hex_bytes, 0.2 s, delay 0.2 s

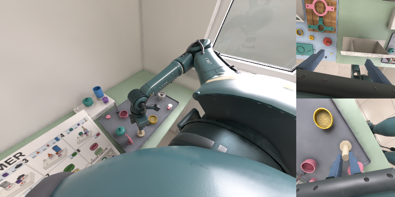R -43 478 261, -1 100 0, 46 0 -89, 19. L -547 144 -32, 0 100 0, 73 0 68, 110. Base. Head -43 46. Camera 578, 0 72 70, 100 0 0

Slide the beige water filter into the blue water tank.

859792709800800800DCF800800800800800800000800800800800800
